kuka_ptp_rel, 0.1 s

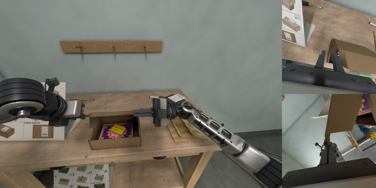R joints 41 37 -42 99 -49 52 46, 444 -14 1078, -1 100 1, -42 0 -91, 2. L joints 85 62 -73 132 -119 87 70, 449 216 1070, 62 0 -79, 3 -100 2, 24. Torso joints 429. Base. Camera 130 -8 1330, 88 -7 -47, -8 -100 0

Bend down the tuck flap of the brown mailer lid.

R: PTP_REL {A1 -1.10, A2 -0.33, A3 0.71, A4 0.08, A5 -0.70, A6 0.41, A7 -4.10}
R: GRIP(0.0)
L: PTP_REL {A1 1.14, A2 1.24, A3 1.07, A4 -0.29, A5 2.92, A6 -0.49, A7 -4.64}
L: GRIP(28.8)
